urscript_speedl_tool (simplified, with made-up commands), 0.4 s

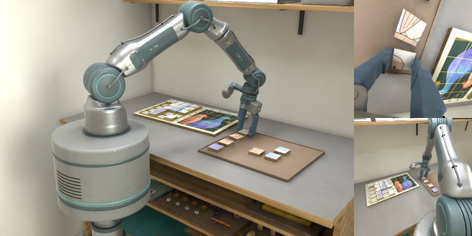R 281 621 1644, -15 98 14, -71 -21 67, 46. Base. Camera 652, 0 33 94, 100 0 0

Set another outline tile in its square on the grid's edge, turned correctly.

speedl(in_tool([-0.011, 0.090, -0.057, 0.00, -0.04, 0.20]), a=5)
rq_move(144)
set_base([0.000, 0.000, 0.000])
